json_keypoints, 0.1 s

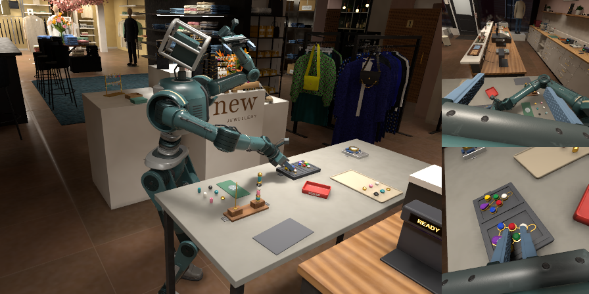R 577 28 38, 64 42 -64, 54 -84 -1, 18. L 291 91 565, 61 -74 -29, -79 -60 -13, 110. Base. Camera 628 -1444 697, -25 90 -37, 96 28 3
{"right": {"points": [499.4, -22.3, 115.2, 566.5, 43.6, 38.3, 586.8, 12.0, 38.1]}, "left": {"points": [218.2, 179.0, 600.2, 240.2, 51.5, 557.0, 342.7, 129.8, 573.7]}, "base": [0.0, 0.0, 0.000]}

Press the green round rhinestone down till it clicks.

{"right": {"points": [499.5, -22.2, 115.4, 566.6, 43.6, 38.4, 586.9, 12.0, 38.3]}, "left": {"points": [218.5, 178.6, 600.2, 240.5, 51.1, 557.0, 342.9, 129.3, 573.7]}, "base": [-0.1, 0.0, 0.000]}
